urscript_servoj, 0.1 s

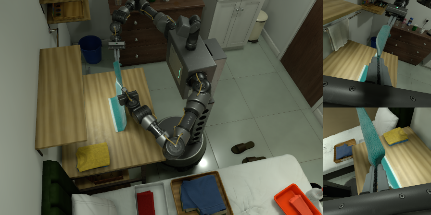R joints 99 68 -91 125 -42 20 -97, 462 -213 1182, 17 77 -61, 98 -22 0, 4. L joints 78 51 -70 123 -35 12 84, 479 74 1216, 10 -93 -36, -99 -11 -1, 3. Torso joints 826. Base. Camera 599 1028 2429, -20 -53 -82, -95 29 5
servoj([1.7276, 1.1907, -1.5898, 2.1884, -0.7299, 0.3556, -1.6975]) # right
rq_move(245) # right
servoj([1.3640, 0.8925, -1.2177, 2.1400, -0.6121, 0.2150, 1.4700]) # left
rq_move(249) # left
set_torso([0.826])
set_base([0.000, 0.000, 0.0000])

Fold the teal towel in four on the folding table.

servoj([1.6753, 1.2295, -1.6017, 2.2474, -0.6976, 0.3350, -1.7440]) # right
rq_move(251) # right
servoj([1.3103, 0.9194, -1.2256, 2.2022, -0.5908, 0.1918, 1.4358]) # left
rq_move(254) # left
set_base([0.000, 0.000, 0.0001])
